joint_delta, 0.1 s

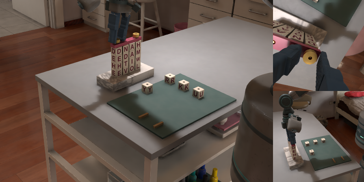R joints -6 59 62 12 61 -16, 719 104 185, -3 18 -98, -26 95 18, 33. Torso joints 220. Base. Camera -387 827 679, 70 -53 -47, -59 -81 2

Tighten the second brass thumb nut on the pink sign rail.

R496531436469588224500 B500500500
